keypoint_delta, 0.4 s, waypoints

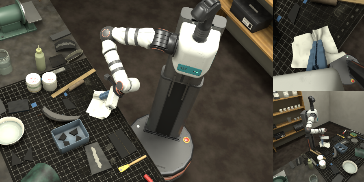R 12 1553 1080, -65 75 13, 20 0 98, 2. Camera 1588, 10 80 59, 99 -12 0

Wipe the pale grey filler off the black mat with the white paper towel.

R501508504500499504499500496
